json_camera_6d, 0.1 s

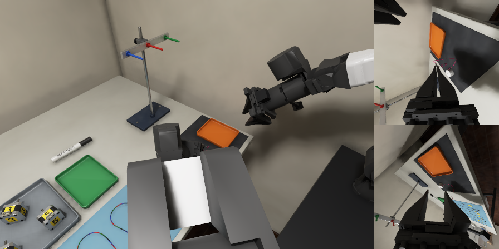R 191 -20 649, -67 36 65, 10 91 -41, 38. L 44 65 611, 22 -20 95, -11 97 23, 2. Camera 557, 0 -74 -67
{"right": {"position": [0.191, -0.020, 0.649], "rotation": [0.734, 0.206, 0.648, 0.103, 0.908, -0.405], "gripper": 0.038}, "left": {"position": [0.044, 0.065, 0.611], "rotation": [0.970, 0.156, -0.186, -0.111, 0.966, 0.231], "gripper": 0.002}}

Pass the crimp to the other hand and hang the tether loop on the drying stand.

{"right": {"position": [0.182, -0.020, 0.645], "rotation": [0.656, 0.138, 0.742, 0.172, 0.930, -0.325], "gripper": 0.035}, "left": {"position": [0.039, 0.065, 0.613], "rotation": [0.958, 0.108, -0.265, -0.022, 0.951, 0.309], "gripper": 0.000}}
